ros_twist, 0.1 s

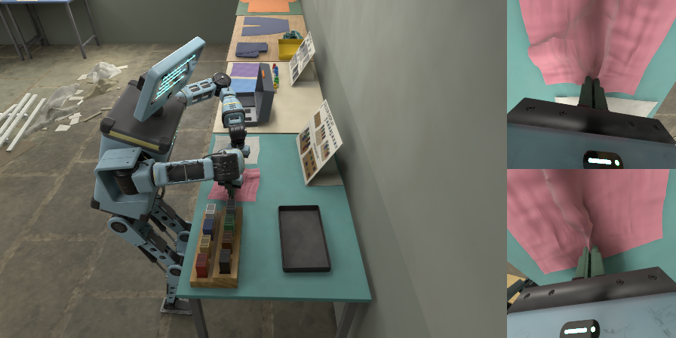R 361 33 816, -1 -3 -100, 98 -21 0, 2. L 385 225 846, 1 1 -100, -98 19 0, 2. Base. Camera 537 -1146 1975, -4 76 -64, 100 4 -2

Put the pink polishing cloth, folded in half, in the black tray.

right_twist: {linear: {x: -0.005, y: 0.002, z: 0.059}, angular: {x: 0.00, y: 0.00, z: 0.00}}
right_gripper: {position: 0.003}
left_twist: {linear: {x: 0.000, y: 0.000, z: 0.000}, angular: {x: 0.00, y: 0.00, z: 0.00}}
left_gripper: {position: 0.000}
cmd_vel: {linear: {x: 0.000, y: 0.000}, angular: {z: 0.00}}
